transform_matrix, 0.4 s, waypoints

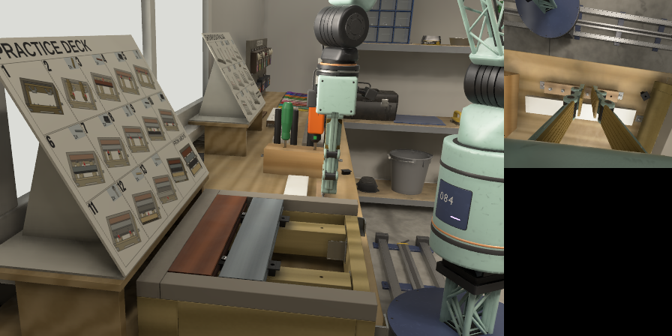R 607 97 58, 0 0 -100, 49 87 0, 17. Base. Camera 1155 1000 388, -35 -89 -28, -93 36 3
matrix: -0.871 0.491 -0.001 0.607 0.491 0.871 -0.002 0.097 0.000 -0.002 -1.000 0.058; gripper: 0.017
base: 0.000 0.000 0.000

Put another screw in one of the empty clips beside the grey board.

matrix: -0.871 0.491 0.000 0.607 0.491 0.871 -0.002 0.097 -0.001 -0.001 -1.000 0.046
